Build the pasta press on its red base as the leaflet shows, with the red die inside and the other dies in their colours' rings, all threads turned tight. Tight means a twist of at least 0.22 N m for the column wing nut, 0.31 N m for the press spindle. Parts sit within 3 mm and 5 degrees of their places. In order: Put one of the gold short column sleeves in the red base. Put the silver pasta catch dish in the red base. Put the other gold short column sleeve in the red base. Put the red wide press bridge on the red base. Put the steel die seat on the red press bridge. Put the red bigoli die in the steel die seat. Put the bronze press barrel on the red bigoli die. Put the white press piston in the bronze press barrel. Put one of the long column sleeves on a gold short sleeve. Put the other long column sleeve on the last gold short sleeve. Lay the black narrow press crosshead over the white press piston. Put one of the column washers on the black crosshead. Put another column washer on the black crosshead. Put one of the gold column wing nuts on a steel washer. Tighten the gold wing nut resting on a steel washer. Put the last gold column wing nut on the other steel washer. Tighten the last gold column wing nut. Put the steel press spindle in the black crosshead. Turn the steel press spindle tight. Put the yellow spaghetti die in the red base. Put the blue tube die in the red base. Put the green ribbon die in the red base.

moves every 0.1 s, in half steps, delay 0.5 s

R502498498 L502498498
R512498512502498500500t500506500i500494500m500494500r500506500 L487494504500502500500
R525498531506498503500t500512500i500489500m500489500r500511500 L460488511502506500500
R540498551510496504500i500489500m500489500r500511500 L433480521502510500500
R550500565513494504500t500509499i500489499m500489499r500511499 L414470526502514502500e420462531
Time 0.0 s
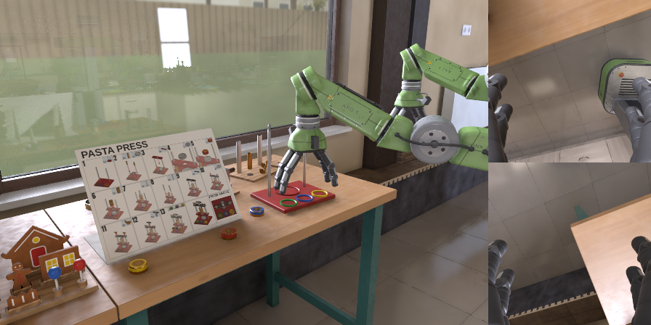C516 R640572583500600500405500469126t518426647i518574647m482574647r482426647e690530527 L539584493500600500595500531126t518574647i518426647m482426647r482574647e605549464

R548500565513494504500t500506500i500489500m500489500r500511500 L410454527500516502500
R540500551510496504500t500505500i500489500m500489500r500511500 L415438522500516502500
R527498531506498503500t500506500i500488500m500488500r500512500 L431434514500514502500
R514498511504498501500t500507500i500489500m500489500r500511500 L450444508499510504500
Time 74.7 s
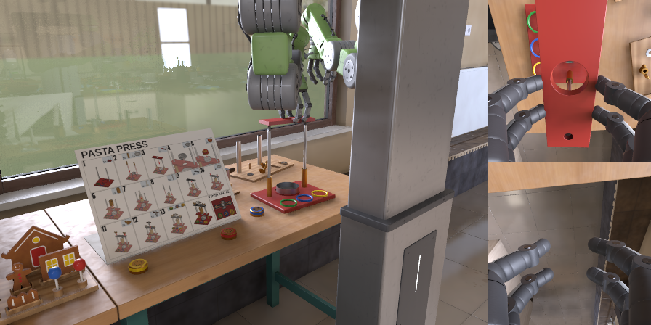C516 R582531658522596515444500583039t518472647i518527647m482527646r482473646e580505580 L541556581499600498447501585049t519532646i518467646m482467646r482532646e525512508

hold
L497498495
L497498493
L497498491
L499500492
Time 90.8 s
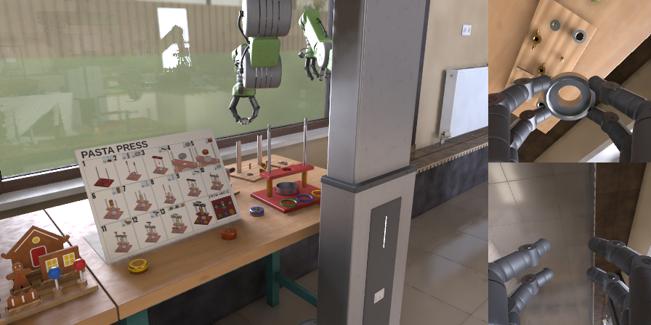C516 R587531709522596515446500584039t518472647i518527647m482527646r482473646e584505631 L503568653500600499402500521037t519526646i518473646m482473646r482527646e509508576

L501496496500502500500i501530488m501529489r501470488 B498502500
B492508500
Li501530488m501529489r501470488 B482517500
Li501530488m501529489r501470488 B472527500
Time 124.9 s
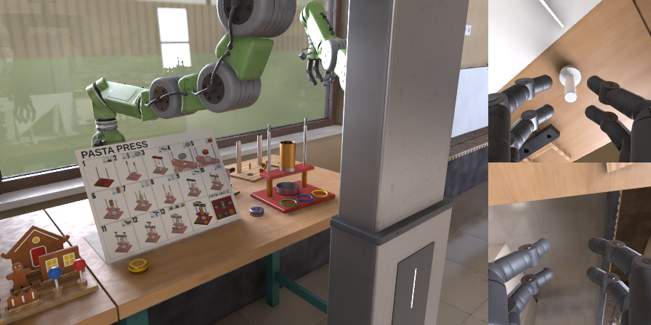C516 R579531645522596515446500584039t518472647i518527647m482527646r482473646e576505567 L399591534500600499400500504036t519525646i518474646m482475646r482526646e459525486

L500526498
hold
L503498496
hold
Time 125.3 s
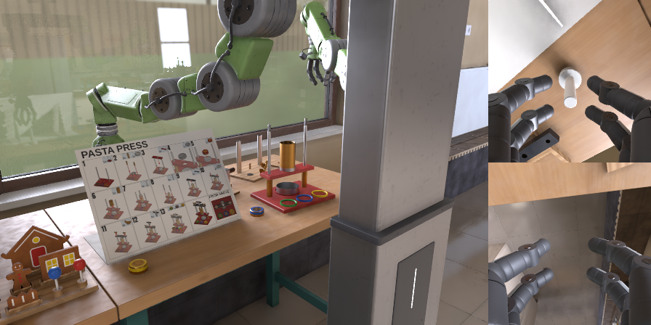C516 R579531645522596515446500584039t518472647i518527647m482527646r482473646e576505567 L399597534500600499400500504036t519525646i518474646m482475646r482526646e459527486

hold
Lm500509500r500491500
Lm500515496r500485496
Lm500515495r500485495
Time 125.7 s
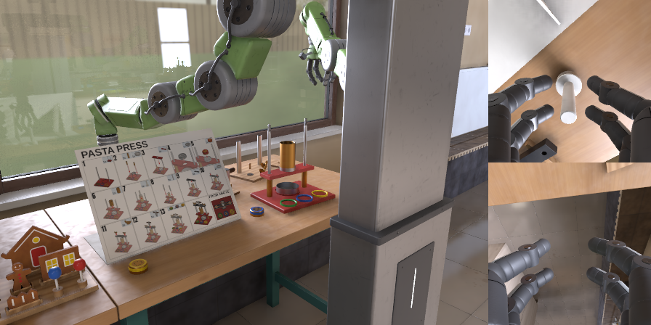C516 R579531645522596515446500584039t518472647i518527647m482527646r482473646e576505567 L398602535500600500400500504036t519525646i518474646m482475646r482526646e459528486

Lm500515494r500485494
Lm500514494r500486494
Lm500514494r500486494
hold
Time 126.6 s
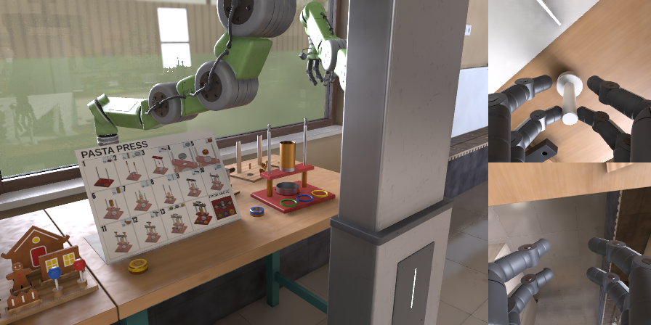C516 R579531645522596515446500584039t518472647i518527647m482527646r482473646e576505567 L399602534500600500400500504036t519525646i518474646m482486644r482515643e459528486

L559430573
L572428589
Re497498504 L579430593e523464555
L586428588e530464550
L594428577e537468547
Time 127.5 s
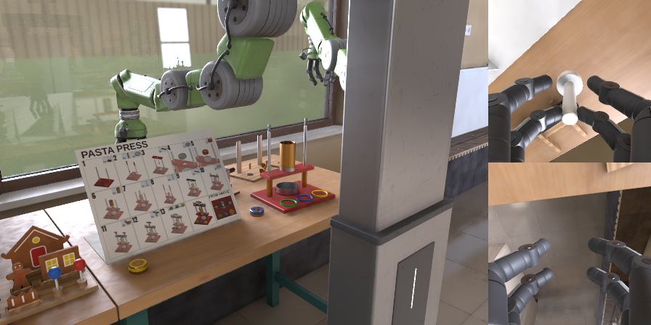C516 R579531645523596514446500584039t518472647i518527647m482527646r482473646e576504567 L416582556499600500400499504036t519525646i518474646m482486644r482515643e467519497

L625434529
R499498496 L626440524
L629446516
L634452511
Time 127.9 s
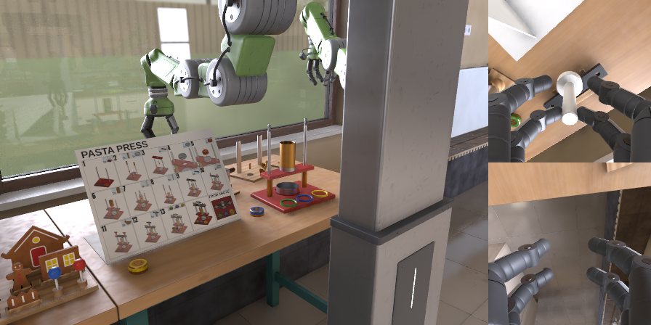C516 R579531645523596515446500584039t518472647i518527647m482527646r482473646e576504567 L437568570499600500400499504036t519525646i518474646m482486644r482515643e477513502

L637460505
L640468502e559486500
L641480494e557496498
L642486490e557498498
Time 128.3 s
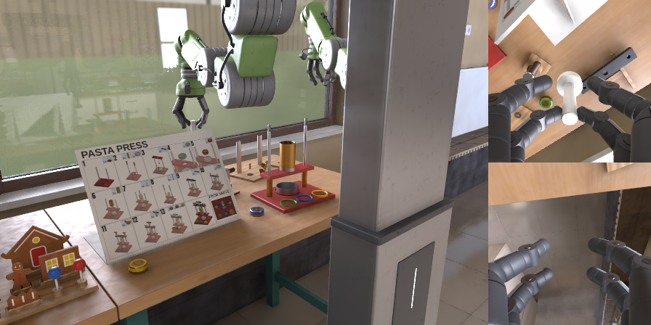C516 R580531645522596515446500584039t518472647i518527647m482527646r482473646e576504567 L463555576499600500400499504036t519525646i518474646m482486644r482515643e489507503

L643494484e558496494
L639502481e556504493
L629508480e552508495
L614510483e545506498
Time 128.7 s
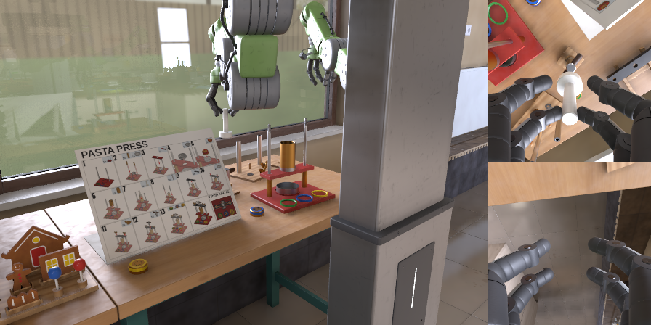C516 R579531645522596515446500584039t518472647i518527647m482527646r482473646e576504567 L491548578499600501400499504036t519525646i518474646m482486644r482515643e502504502

L584514486e535504498
L555516489e522508500
L526512492
hold
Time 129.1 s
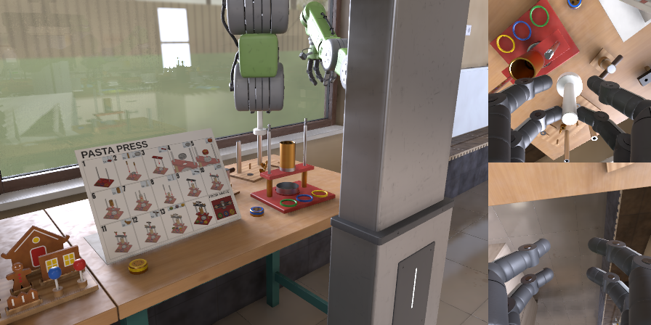C516 R579531645522596515446500584039t518472647i518527647m482527646r482473646e576504567 L520547575499600500400499504036t519525646i518474646m482486644r482515643e514504500

L498498498
hold
L501500496
L499504494500500498500
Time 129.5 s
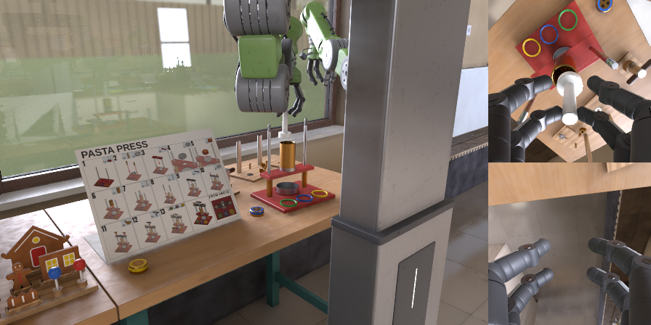C516 R580531645522596514446500584039t518472647i518527647m482527646r482473646e576504567 L536550573499600500400499504036t519525646i518474646m482486644r482515643e519506499

L499510492
L499514494502500498500
L499518494
L499524496
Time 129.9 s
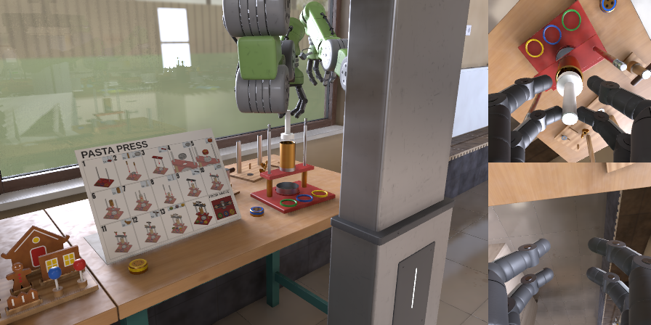C516 R579531645522596515446500584039t518472647i518527647m482527646r482473646e576504567 L536551573500600500400500504036t519525646i518474646m482486644r482515643e519506499

L499532496
L499544496
L499554496
L501558496
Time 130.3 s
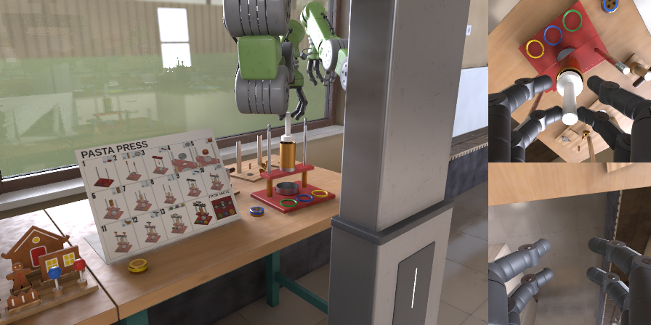C516 R579531645522596515446500584039t518472647i518527647m482527646r482473646e576504567 L537553572501600501400501504036t519525646i518474646m482486644r482515643e519508498

L500554498
L498540498
L499526496
L499512496
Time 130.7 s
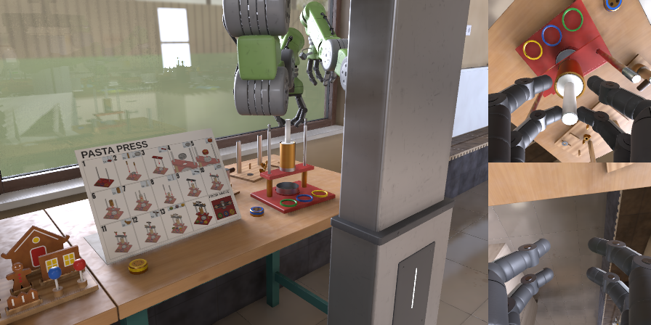C516 R579531645522596515446500584039t518472647i518527647m482527646r482473646e576504567 L536561572501600501400501504036t519525646i518474646m482486644r482515643e518513497

hold
hold
Lm500510496r500490496
Lm500504499r500496499
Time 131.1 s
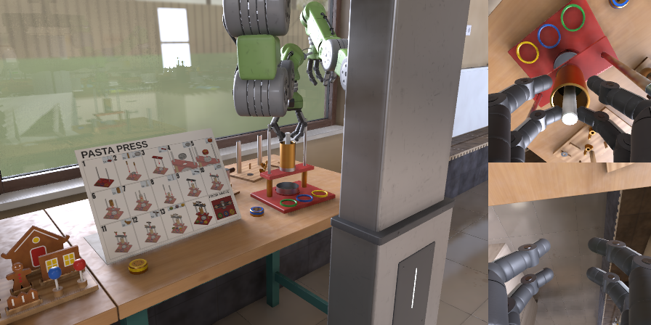C516 R579531645522596515446500584039t518472647i518527647m482527646r482473646e576504567 L536571573501600501400501504036t519525646i518474646m482486644r482515643e518518497

L501494496m500499500r500501500
L501472496t500499500i500501500
R497500495500498500500 L498450500i500502500
R477508492500486500500 L488438520500496500500
R451522490500472498500e483518483 L478446543500492500500m500501500r500499500
R419540488502456498500e473526471 L469456560500490500500m500494501r500505501
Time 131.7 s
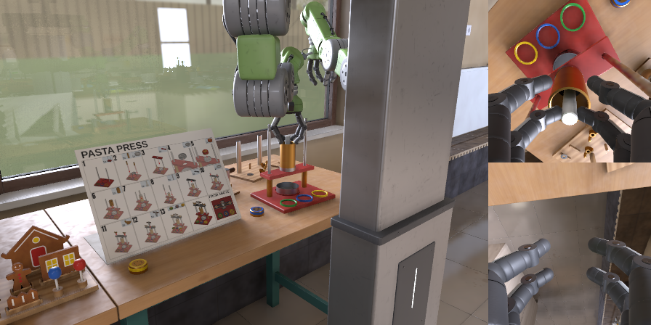C516 R579531645522596515446500584039t518472647i518527647m482527646r482473646e576504567 L536572572501600501400501504036t519525646i518474646m482485644r482515644e518519497

R395552488502444498500 L457468560500486500500m500492502r500507502
R379562483502434498500 L435474538500484500500i500499500m500492502r500507502
R375564483502430498500 L409472511502480500500m500495502r500505502
R374568478502428498500e478534486 L382472480502476500500m500497501r500503501e448502485
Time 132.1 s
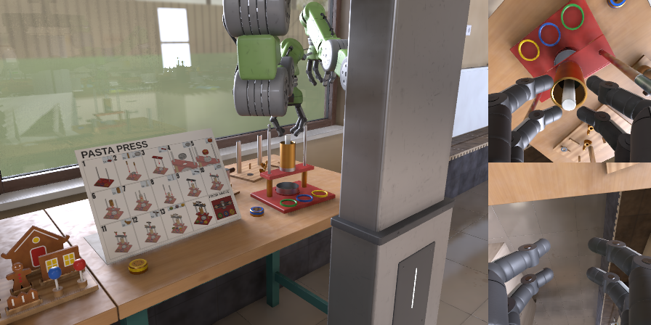C516 R577532645521596516441500581039t518472647i518527647m482527646r482473646e574506566 L535563575501600501400501502033t519525646i518475646m482484644r482516644e518511501

R374566478504428501500 L365472457502474500500r500502501
R374570476504428501500 L358474443500472500500
R376572477504428501500 L357476437500470502500
R380574477504428503500 L359476435500470502500
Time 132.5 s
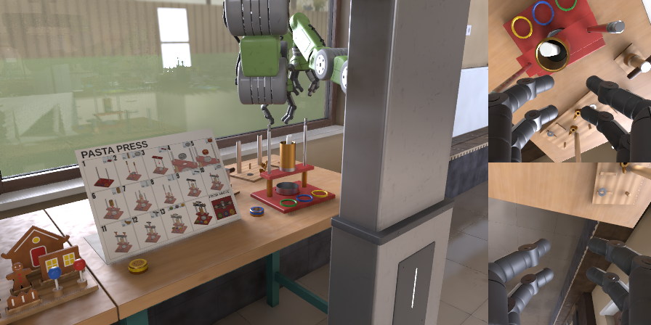C516 R555544643515596525414500550039t518472647i518527647m482527646r482473646e567515559 L525557586501600500400501492033t519525646i518475646m482477646r482522645e513505509

R382576478504428503500 L359478433498472502500
R392572479504434503500e482516499 L362478430498472500500e445502466
R408566482504440503500 L361478425498470502500e446506470
R435554487502454502500 L363480424500470502500
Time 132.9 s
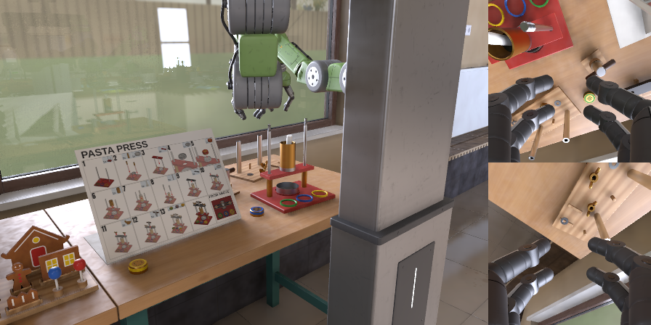C516 R529558640502595530400501502039t518472647i518527647m482527646r482473646e560522555 L497551578501600501404501474034t519525646i518475646m482475646r482525647e501506501

R461540491502468502500 L365478424500472502500
R483520495502484502500 L365478422498472502500
L367478422498472502500
L369478421498470502500
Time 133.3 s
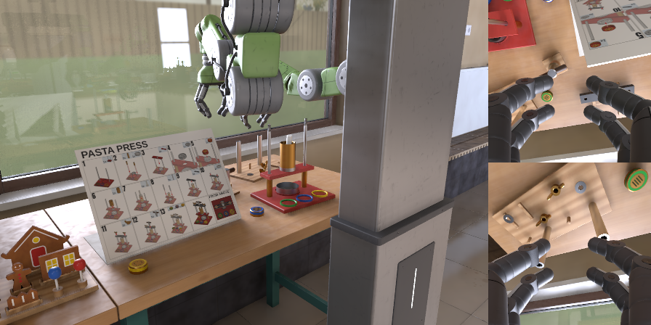C516 R505574636486595529411501455039t518472647i518527647m482527646r482473646e554526554 L468547565501600502411501454034t519525646i518475646m482475646r482525647e490506492

Re499496504 L368480419500470502500e434486485
L371480415500472500500e432488484
L373480411500472502500e430486482
L382480405500472502500e433484476
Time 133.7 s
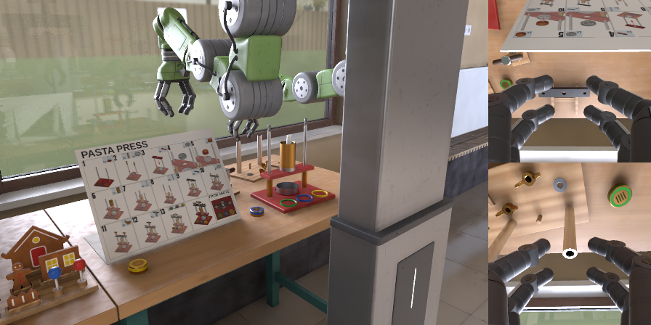C516 R497581634480594526421501439039t518472647i518527647m482527646r482473646e553528554 L440543550500600501422501437034t519525646i518475646m482475646r482525647e479503487

R502500498 L390480396500472502500e436484471
L402482386500472502500e442486462
L413484378498470502500e449486457
L423486379498472502500e453488455
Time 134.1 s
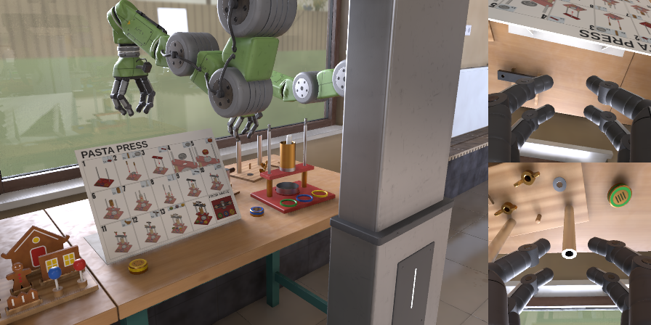C516 R497581635480594526421500439039t518472647i518527647m482527646r482473646e553527554 L413539533501600501437501423034t519525646i518475646m482475646r482525647e466499483

L433486391500476502500e456490460
L449490418500482502500
L467492444500488502500
L486494473498494502500
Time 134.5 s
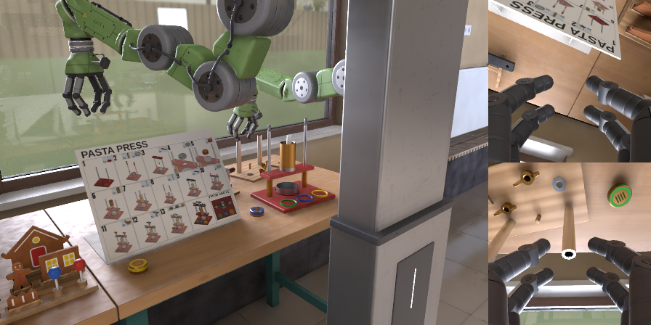C516 R497581635480594526421500439039t518472647i518527647m482527646r482473646e553527554 L390535512501600500454501411034t519525646i518475646m482475646r482525647e454495474

hold
hold
hold
L504498499
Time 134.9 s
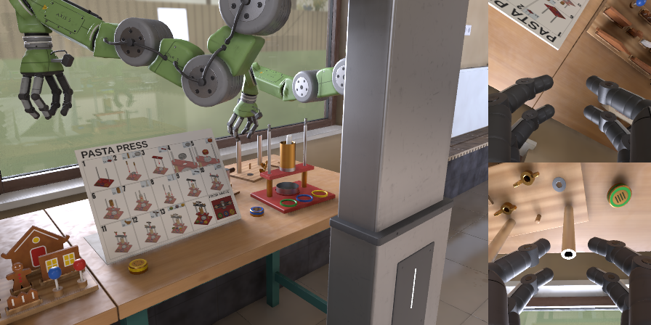C516 R497581634480594527421501439039t518472647i518527647m482527646r482473646e553527554 L377533492500600500468501405034t519525646i518475646m482475646r482525647e447493467

hold
R500496498
R500496498
R502496498 L506498499
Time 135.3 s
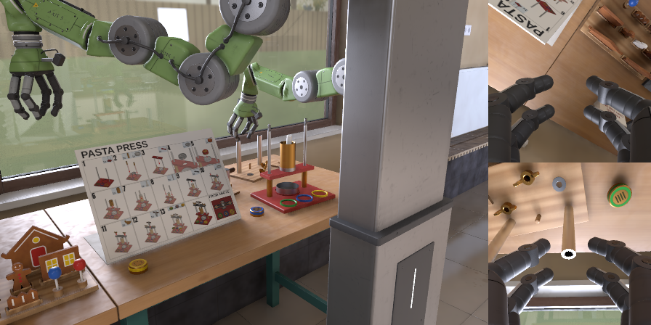C516 R497581635480594526421500439039t518472647i518527647m482527646r482473646e553527554 L376533490500600500470499405034t519525646i518475646m482475646r482525647e446493467

hold
hold
hold
R504518501500500502500
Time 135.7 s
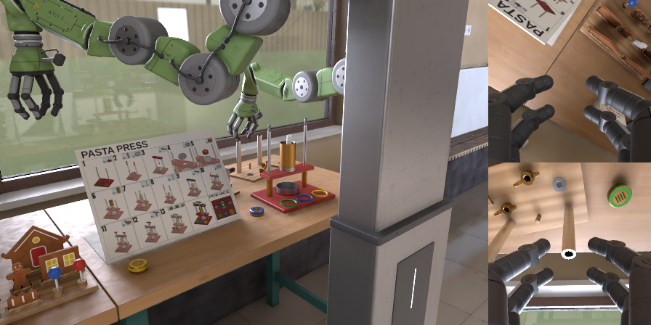C516 R496581634480594527421501439039t518472647i518527647m482527646r482473646e553527554 L376533489500600499470499405034t519525646i518475646m482475646r482525647e446493467

R506540501
R506556501502500502500
R506556503 L504498501
R504556501
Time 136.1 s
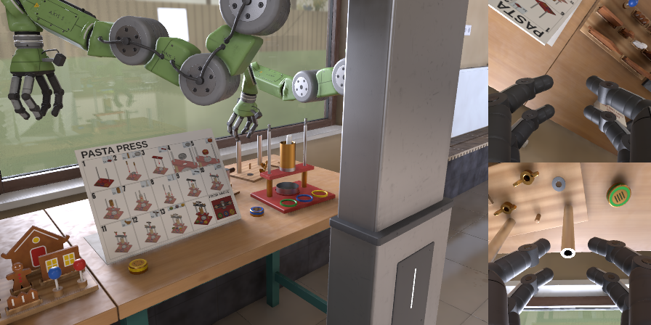C516 R496581634480594527421500439039t518472647i518527647m482527646r482473646e553527554 L376533489500600499470499405034t519525646i518475646m482475646r482525647e447493467

R504554499
R503546496
R502534498
R502516498
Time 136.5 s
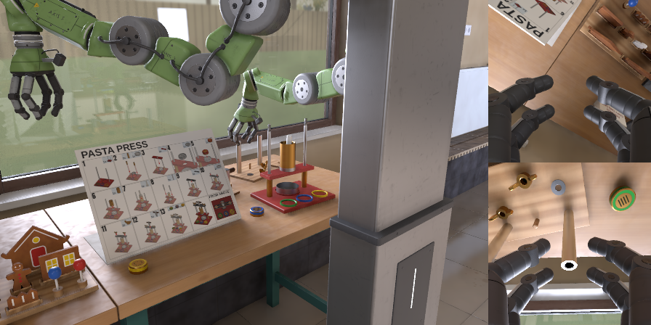C516 R497589635479594527421500439039t518472647i518527647m482527646r482473646e554530554 L376533489500600499470499405034t519525646i518475646m482475646r482525647e447493467

R504506499
hold
hold
hold
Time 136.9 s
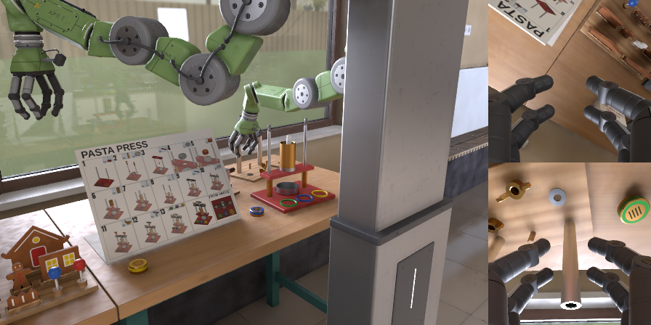C516 R497600635479594527421500439039t518472647i518527647m482527646r482473646e554532554 L376533489500600499470499405034t519525646i518475646m482475646r482525647e447493467

Rm500491500r500509500
Rm500485497r500516497
Rm500483495r500518495
Rm500483494r500517494
Rm500483493r500517493
Rm500483493r500517493
